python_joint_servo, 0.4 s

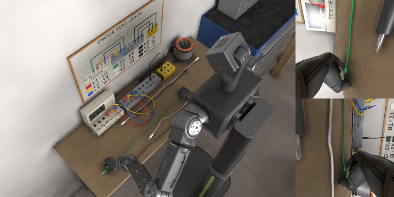R joints -15 22 -43 109 -50 -69 26, 343 -174 851, 24 -64 -73, 94 34 1, 2, tips 15 29 88, 15 51 89, 5 36 60, -8 34 54, -18 33 49. L joints -35 55 -10 102 -30 -43 47, 323 500 853, 10 68 -73, -99 14 0, 4, tips 15 -27 91, 15 -52 92, 6 -37 62, -8 -34 55, -18 -32 50. Torso joints 878. Base. Camera -180 704 2383, 37 -38 -85, -72 -70 1
right.servo_j([-0.265, 0.391, -0.751, 1.910, -0.866, -1.201, 0.457])
right.gripper.move(0.002)
right.move_thumb(0.015, 0.029, 0.088)
right.move_index(0.015, 0.051, 0.089)
right.move_middle(0.005, 0.036, 0.060)
right.move_ring(-0.008, 0.034, 0.054)
right.move_little(-0.018, 0.033, 0.049)
left.servo_j([-0.614, 0.957, -0.171, 1.782, -0.525, -0.749, 0.826])
left.gripper.move(0.004)
left.move_thumb(0.015, -0.027, 0.091)
left.move_index(0.015, -0.052, 0.092)
left.move_middle(0.006, -0.037, 0.062)
left.move_ring(-0.008, -0.034, 0.055)
left.move_little(-0.018, -0.032, 0.050)
torso.move(0.878)
base.move(0.000, 0.000, 0.000)

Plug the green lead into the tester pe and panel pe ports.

right.servo_j([-0.291, 0.372, -0.719, 1.947, -0.870, -1.197, 0.408])
right.gripper.move(0.000)
right.move_thumb(0.015, 0.038, 0.085)
right.move_index(0.017, 0.044, 0.087)
right.move_middle(0.005, 0.036, 0.056)
right.move_ring(-0.008, 0.034, 0.051)
right.move_little(-0.017, 0.034, 0.046)
left.servo_j([-0.638, 0.982, -0.154, 1.817, -0.499, -0.768, 0.820])
left.gripper.move(0.000)
left.move_thumb(0.016, -0.038, 0.085)
left.move_index(0.017, -0.038, 0.086)
left.move_middle(0.006, -0.037, 0.060)
left.move_ring(-0.008, -0.034, 0.054)
left.move_little(-0.017, -0.033, 0.049)
